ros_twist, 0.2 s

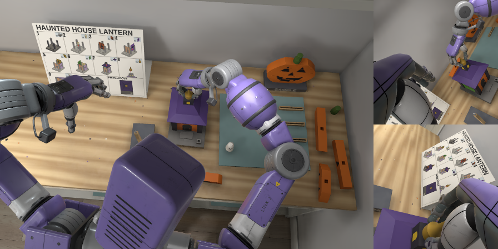R 577 -23 239, 1 2 -100, 28 96 2, 19, tips 14 30 124, 24 64 125, 6 65 125, -10 43 56. L 351 180 501, 0 0 -100, -91 42 0, 96, tips 15 12 123, 21 -106 124, 4 -106 125, -13 -107 122. Base. Camera 111 -113 1146, 36 8 -93, 20 -98 0

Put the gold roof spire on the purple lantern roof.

right_twist: {linear: {x: -0.004, y: 0.001, z: 0.000}, angular: {x: -0.02, y: 0.00, z: -1.66}}
right_gripper: {position: 0.004}
right_thumb: {thumb_x: 0.000, thumb_y: 0.000, thumb_z: 0.000}
right_index: {index_x: 0.000, index_y: 0.000, index_z: 0.000}
right_middle: {middle_x: 0.001, middle_y: 0.006, middle_z: -0.001}
right_ring: {ring_x: 0.000, ring_y: 0.000, ring_z: 0.000}
left_twist: {linear: {x: 0.000, y: 0.000, z: 0.000}, angular: {x: 0.00, y: 0.00, z: 0.00}}
left_gripper: {position: 0.096}
left_thumb: {thumb_x: 0.000, thumb_y: 0.000, thumb_z: 0.000}
left_index: {index_x: 0.000, index_y: 0.000, index_z: 0.000}
left_middle: {middle_x: 0.000, middle_y: 0.000, middle_z: 0.000}
left_ring: {ring_x: 0.000, ring_y: 0.000, ring_z: 0.000}
cmd_vel: {linear: {x: 0.000, y: 0.000}, angular: {z: 0.00}}
